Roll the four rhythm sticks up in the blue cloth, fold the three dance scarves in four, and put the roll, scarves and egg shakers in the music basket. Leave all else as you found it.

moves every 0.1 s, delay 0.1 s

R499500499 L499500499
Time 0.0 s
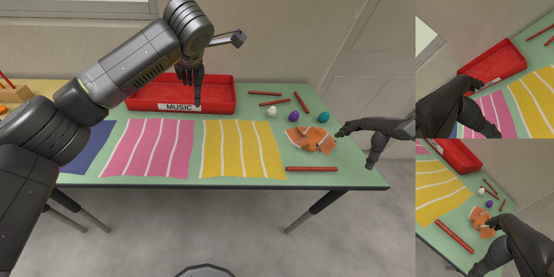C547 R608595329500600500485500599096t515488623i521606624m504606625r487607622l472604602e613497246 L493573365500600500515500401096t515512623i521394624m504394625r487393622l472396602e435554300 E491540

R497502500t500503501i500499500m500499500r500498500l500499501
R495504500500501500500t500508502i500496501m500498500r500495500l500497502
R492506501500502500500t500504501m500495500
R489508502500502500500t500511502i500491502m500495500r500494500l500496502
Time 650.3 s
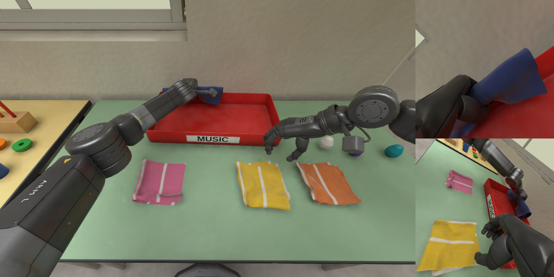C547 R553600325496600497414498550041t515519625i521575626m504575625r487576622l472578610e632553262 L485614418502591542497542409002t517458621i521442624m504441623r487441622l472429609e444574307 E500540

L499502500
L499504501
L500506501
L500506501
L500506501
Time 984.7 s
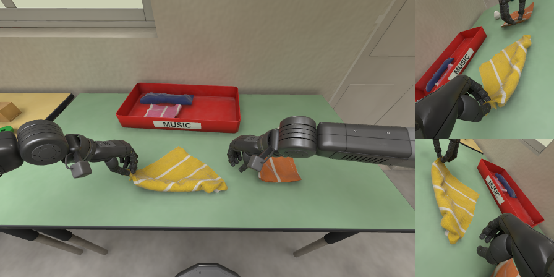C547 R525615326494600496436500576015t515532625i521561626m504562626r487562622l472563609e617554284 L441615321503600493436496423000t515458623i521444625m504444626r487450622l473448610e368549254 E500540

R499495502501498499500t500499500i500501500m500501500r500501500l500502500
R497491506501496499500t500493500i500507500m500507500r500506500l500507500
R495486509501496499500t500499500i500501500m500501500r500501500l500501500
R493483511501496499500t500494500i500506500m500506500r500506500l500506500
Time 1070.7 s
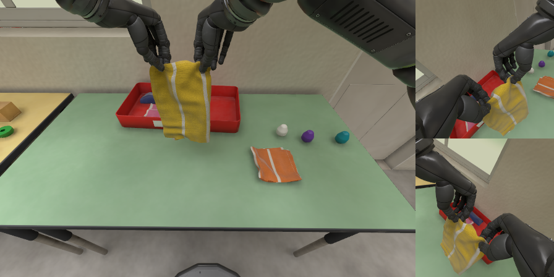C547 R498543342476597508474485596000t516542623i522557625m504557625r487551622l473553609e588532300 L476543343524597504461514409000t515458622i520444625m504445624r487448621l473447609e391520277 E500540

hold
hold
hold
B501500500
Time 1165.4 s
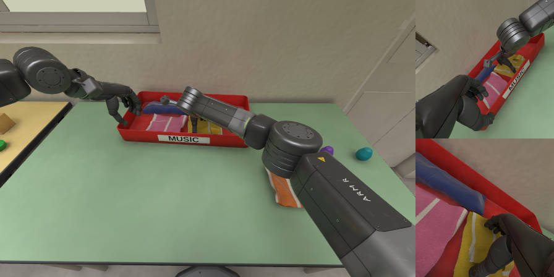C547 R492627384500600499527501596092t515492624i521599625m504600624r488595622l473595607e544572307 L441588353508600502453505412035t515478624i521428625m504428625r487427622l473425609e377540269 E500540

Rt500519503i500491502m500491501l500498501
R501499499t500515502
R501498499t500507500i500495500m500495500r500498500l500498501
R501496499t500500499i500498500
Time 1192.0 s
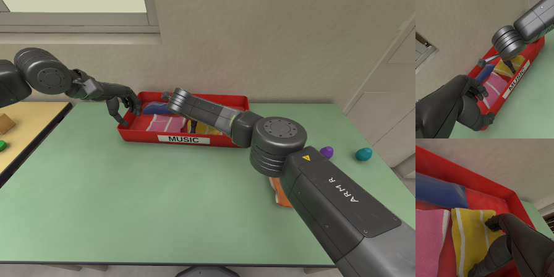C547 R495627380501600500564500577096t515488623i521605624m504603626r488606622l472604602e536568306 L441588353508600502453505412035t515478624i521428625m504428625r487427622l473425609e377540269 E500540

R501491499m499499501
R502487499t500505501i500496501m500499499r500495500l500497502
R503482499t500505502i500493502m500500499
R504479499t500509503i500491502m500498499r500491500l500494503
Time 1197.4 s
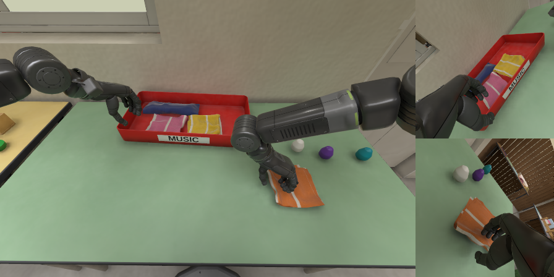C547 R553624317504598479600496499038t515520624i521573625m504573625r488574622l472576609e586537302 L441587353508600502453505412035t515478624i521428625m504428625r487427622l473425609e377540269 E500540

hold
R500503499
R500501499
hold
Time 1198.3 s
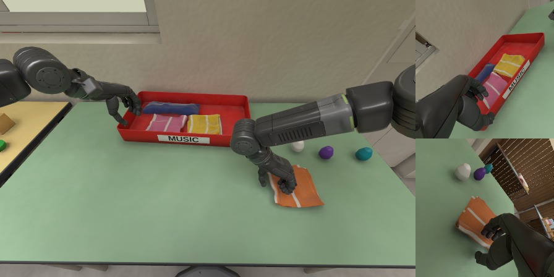C547 R553626317505598480600495500038t515520624i521573625m504573625r488574622l472576609e585539303 L441588353508600502453505412035t515478624i521428625m504428625r487427622l473425609e377540269 E500540

hold
R500502499500500499500
hold
hold
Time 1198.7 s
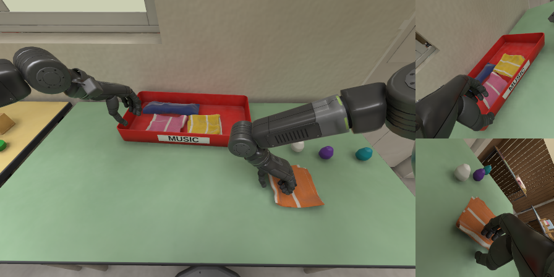C547 R553627317508598480600492500038t515520624i521573625m504573625r488574622l472576609e584539304 L441588353508600502453505412035t515478624i521428625m504428625r487427622l473425609e377540269 E500540

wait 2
R501501499
R501502499
R501503499
hold
R501503499
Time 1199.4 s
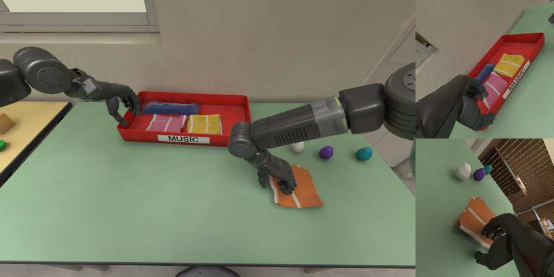C547 R553628317508598480600492500037t515521624i521573625m504573625r488574622l472576609e584540304 L441588353508600502453505412035t515478624i521428625m504428625r487427622l473425609e377540269 E500540

Rt500500501
hold
hold
R501504498
Rt501500500
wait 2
Rt501501500r500496500l501496500
R502503499t501506499i500498500m500499500r500494500l501494500
Rt501507499i500497500m500498500
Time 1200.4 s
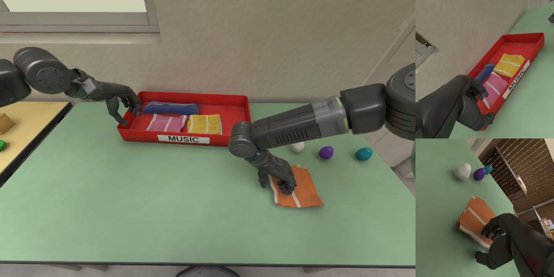C547 R553628317508598480600492500037t515521624i521573625m504573625r488572622l472574609e584540304 L441588353508600502453505412035t515478624i521428625m504428625r487427622l473425609e377540269 E500540

R503503499500500498500t501507499l500497500
R504502499i500498500m500498500r500498500l500498500
Rt501504500i500498500m500498500l500498500
R503502499r500498500l500498500
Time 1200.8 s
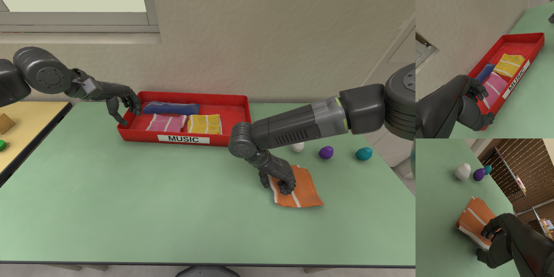C547 R554628316509598480600491500028t515527623i521569625m504571625r488567622l473569609e584540304 L441588353508600502453505412035t515478624i521428625m504428625r487427622l473425609e377540269 E500540

R503502499500500499500t501504500i500498500m500498500l500498500
R504502499i500498500m500498500r500498500l500498500
Rt501504499i500497499m500498499r500498500l500498500
R503503499500499499500m500497499r500497500l500498500
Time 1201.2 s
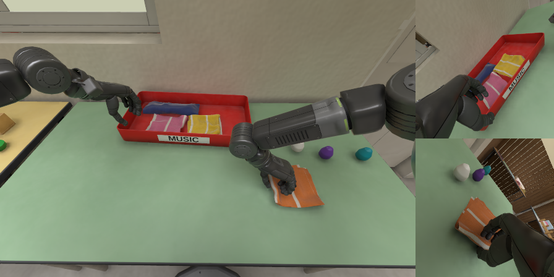C547 R555628316509597480600490500023t515530623i521567625m504569625r488566622l473567609e584540304 L441587353508600502453505412035t515478624i521428625m504428625r487427622l473425609e377540269 E500540

R503503499t500503500i500498500l500498500
R503502499500500499500t500502500
hold
Rt501502500i500498500m500499501r500499500l500499500
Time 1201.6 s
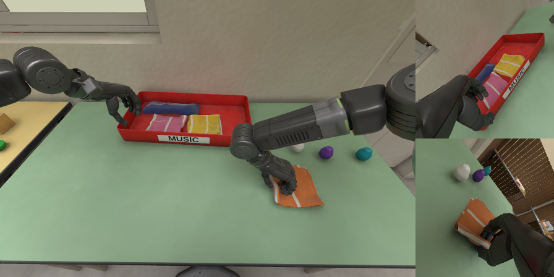C547 R556628316510597480599490501017t515533623i521565625m504566624r488563622l473565609e584540304 L441588353508600502453505412035t515478624i521428625m504428625r487427622l473425609e377540269 E500540

hold
Rt501502500m500499500r500498500l500498500
Rt501503499i500498499m500498499l500498500
R502503499t501508498i500495499m500497499r500498500
hold
R503502499m500498500
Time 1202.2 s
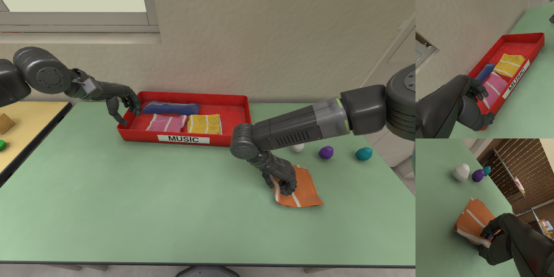C547 R556628316511597480599489501012t515536622i521562624m504564624r488561622l472563609e584540304 L441588353508600502453505412035t515478624i521428625m504428625r487427622l473425609e377540269 E500540

Rt501504499i500497499m500498500r500499500l500499500
R502502499t501503499i500497499m500498500r500498500l500498500
R502502499t500503499m500498500
R503503499
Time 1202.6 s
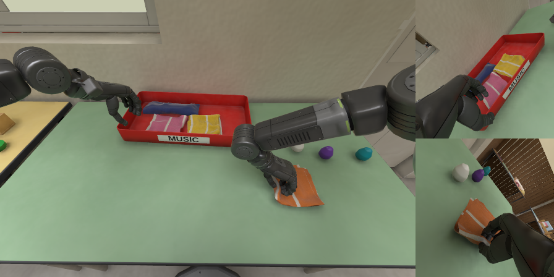C547 R556628316511597480599489501005t516540622i521559624m504562624r488559622l472562609e585540304 L441588353508600502453505412035t515478624i521428625m504428625r487427622l473425609e377540269 E500540

Rt500503499
R502502499i500498500m500499500l500499500
hold
Rt500504499
Ri500498500m500499500r500499500
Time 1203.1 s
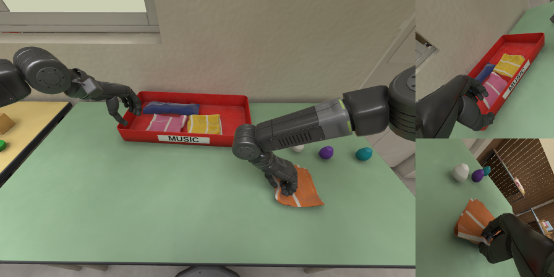C547 R557628316511597480599489501003t516541621i521558624m504561624r488558622l472560609e585540303 L441588353508600502453505412035t515478624i521428625m504428625r487427622l473425609e377540269 E500540

R501503499m500498500
Rl500499500
Rt500505499i500497500r500499500
Rt501506498i500497499m500498499
R501502499t501507498r500499500l500499500
Ri500496499m500497499r500499500l500499500
R501501500
hold
Rr500499500l500499500
R500502499t501507498
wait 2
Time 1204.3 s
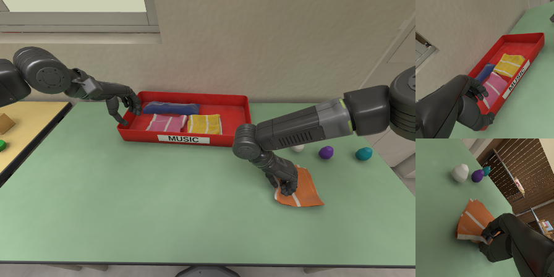C547 R557628316511597480599489500001t516542622i521557625m504559624r488555622l472557609e586540303 L441587353508600502453505412035t515478624i521428625m504428625r487427622l473425609e377540269 E500540

R500501499t500508497i500495498m500497499r500499500
Rl500499500
hold
R501501499
R501500499
hold
Rt500503499i500497499m500499500
Rt500499501i500499500m500500501
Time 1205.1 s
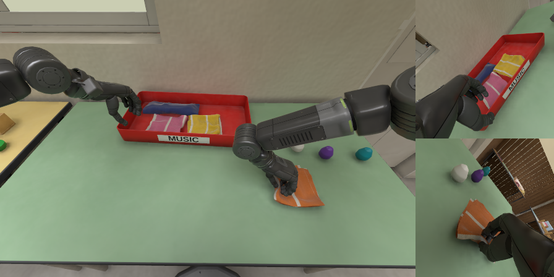C547 R557628316511597480599489500000t516542622i521557624m504558624r488554622l472556609e586540303 L441587353508600502453505412035t515478624i521428625m504428625r487427622l473425609e377540269 E500540

R500500500
hold
R500499500t500501500i500498500m500499500r500499500l501499500
R500497499t500502499m500498499
R501495499
R501494499i500498499r500499500l500499500
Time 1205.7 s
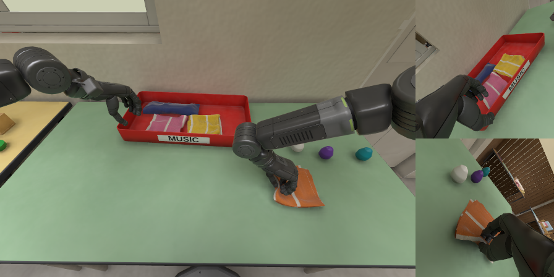C547 R557627316511597480599489500001t515541623i521556625m504557625r488553622l473555609e586539303 L441587353508600502453505412035t515478624i521428625m504428625r487427622l473425609e377540269 E500540

R501491499
R500487499
R500483499
R500481499
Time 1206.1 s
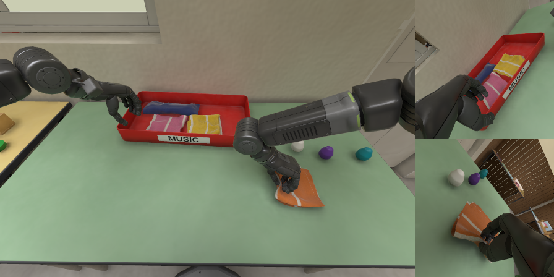C547 R557622316511597480599489501000t515541623i521556625m504557625r488553622l472554609e587537302 L441587353508600502453505412035t515478624i521428625m504428625r487427622l473425609e377540269 E500540

R502480499501500500500
R503482499502500501500
R505485499503500501500
R507487499504500500500
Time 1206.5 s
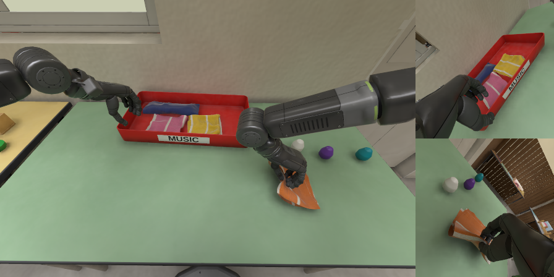C547 R558615316510598482600490500000t515541623i521556625m504557625r488553622l472554609e589532300 L441588353508600502453505412035t515478624i521428625m504428625r487427622l473425609e377540269 E500540

R508489499
R507492499502500500500
hold
R502500499501500500500
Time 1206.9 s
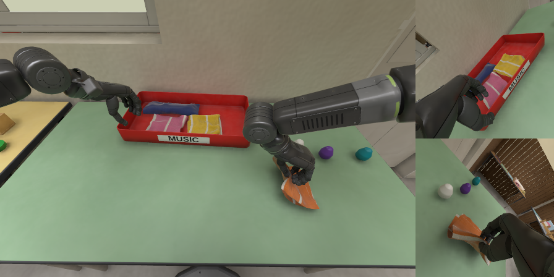C547 R561610316510598485600490500000t515541623i521556625m504557625r488553622l472554609e592529297 L441588353508600502453505412035t515478624i521428625m504428625r487427622l473425609e377540269 E500540

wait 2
R500500499
Rt500503500
Ri499498500
hold
Rt501503499m500498500
Rt501504499i500497499r500499500l500499500
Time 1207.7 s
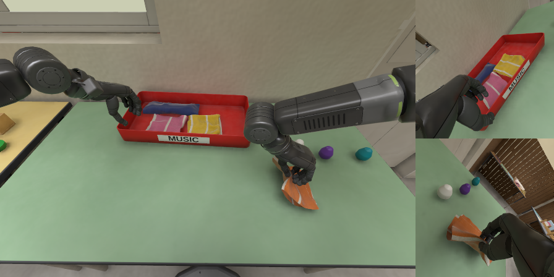C547 R561610316510598486599490500000t515542623i521556625m504557625r488553622l472554609e593529297 L441587353508600502453505412035t515478624i521428625m504428625r487427622l473425609e377540269 E500540

Ri500496499
hold
Rt501505498m500498499r500499500
Rm500497499l500499500
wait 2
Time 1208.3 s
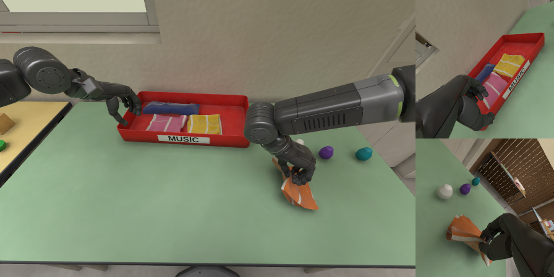C547 R561610316510598486599490500000t515541623i521556625m504556625r488551622l472553609e593529297 L441588353508600502453505412035t515478624i521428625m504428625r487427622l473425609e377540269 E500540

R500503500
R500505500t501505499
R499507500499500501500
R499508499
R498509499499500501500
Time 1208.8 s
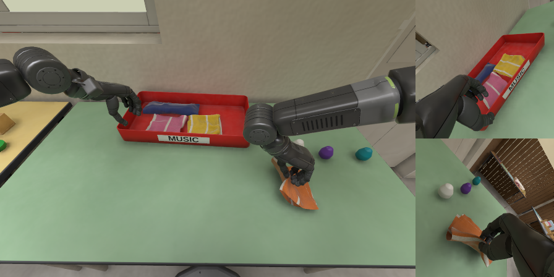C547 R560612316510598485600490500000t515541624i521556625m504556625r488551622l472553609e593530297 L441588353508600502453505412035t515478624i521428625m504428625r487427622l473425609e377540269 E500540

R498509499r499499500e495502503
R498510500499500500500
R498509500499500501500
R498509499499500501500
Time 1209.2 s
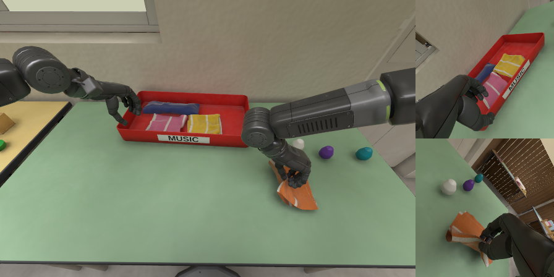C547 R559616316509598484600491500000t515541624i521556625m504556625r487550622l472552609e591531299 L441587352508600502453505412035t515478624i521428625m504428625r487427622l473425609e377540269 E500540

R498508499
R497509499
R497509500
R497509499
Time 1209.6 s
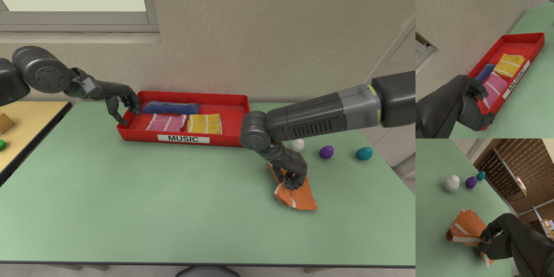C547 R558618316508598483600492500000t515541624i521556625m504556625r487550622l472552609e590533300 L441587352508600502453505412035t515478624i521428625m504428625r487427622l473425609e377540269 E500540

R497508499
R497507499
R497507500
R497507500
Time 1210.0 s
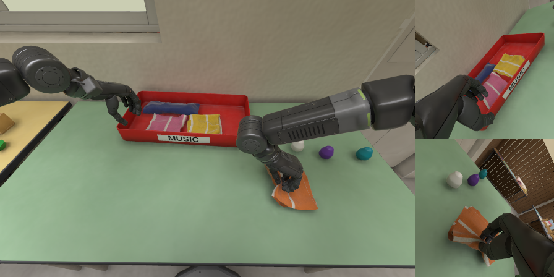C547 R557622316508598483600492500000t515541624i521556625m504556625r487550622l472552609e588536301 L441587352508600502453505412035t515478624i521428625m504428625r487427622l473425609e377540269 E500540

R497507499
R498507499
R498506499
R498505499
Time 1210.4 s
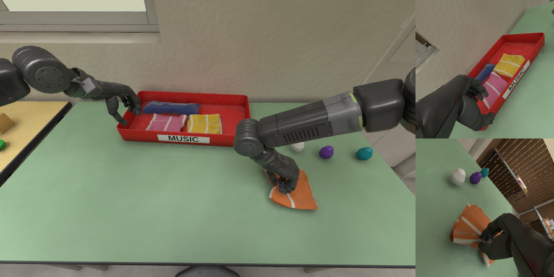C547 R556624316508598483600492500000t515541624i521556625m504556625r487550622l472552609e587537302 L441587352508600502453505412035t515478624i521428625m504428625r487427622l473425609e377540269 E500540

R498505499
R498504499
R499503499
hold
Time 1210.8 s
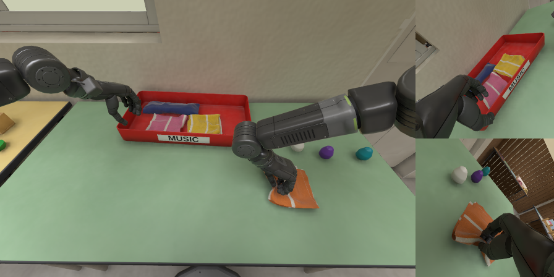C547 R555626316508598483600492500000t515541624i521556625m504556625r487550622l472552609e586538303 L441587352508600502453505412035t515478624i521428625m504428625r487427622l473425609e377540269 E500540

R500501500
hold
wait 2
R499501499t500504499r500501500
R498501499t500500499i500499500m500500499r500504500l500503500
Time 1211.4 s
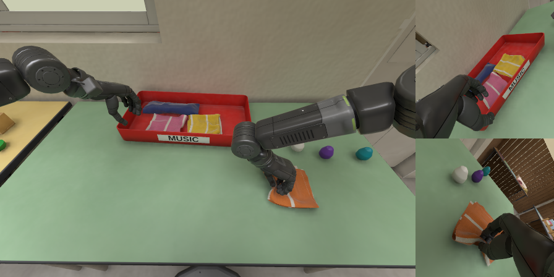C547 R555626316508598483600492500000t515541624i521556625m504556625r487550622l472552609e586538303 L441587352508600502453505412035t515478624i521428625m504428625r487427622l473425609e377540269 E500540

R497500499t500494500i500503500m500503500r500508500l500505500
R498500499500500499500i500502500m500502500l500507500
R498500499t500489501i500508500m500507501r501509500l500509500
R499500499t500496501i500503500m500503500r500504500l500506500
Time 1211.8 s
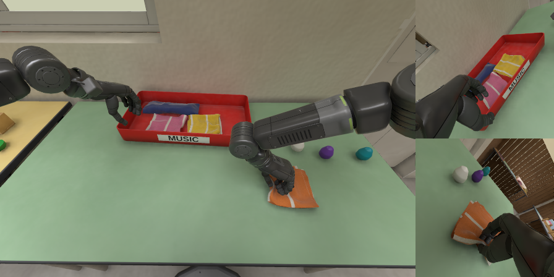C547 R554626316509598483600491500009t515535624i521559625m504559625r487559622l472560609e584539303 L441587352508600502453505412035t515478624i521428625m504428625r487427622l473425609e377540269 E500540

R499499499t500493500i500507500m500507500r500508500l500508500
R500498499t500498500i500502500m500502500r500503500l500503500
R500497499t500493500i500507500m500507500r500508500l500508500
R501496500499501500500t500498500i500502500m500502500r500502500l500502500
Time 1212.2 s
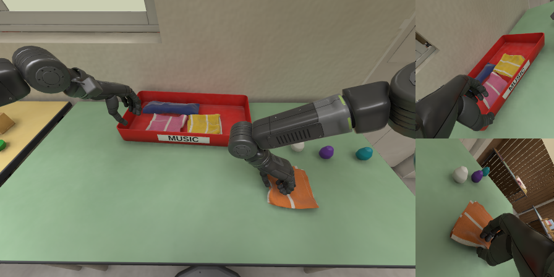C547 R553625316509598483600491500019t515530624i521564625m504564625r487564622l472566609e584538303 L441587352508600502453505412035t515478624i521428625m504428625r487427622l473425609e377540269 E500540

R501496500t500493500i500507500m500507500r500507500l500507500
R502497500498500501500t500498500i500501500m500502500r500501500l500502500
R503498499t500493500i500507500m500507500r500506500l500507500
R503498499498500501500t500498500i500502500m500502500r500502500l500502500
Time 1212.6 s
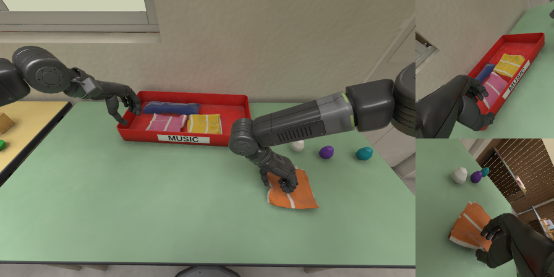C547 R554624316508598481600492500030t515525624i521569625m504569625r487570622l472572609e585538303 L441587352508600502453505412035t515478624i521428625m504428625r487427622l473425609e377540269 E500540

R502498499t500493500i500507500m500507500r500507500l500507500
R502499500499500501500t500492500i500507500m500507500r500508500l500507500
hold
hold
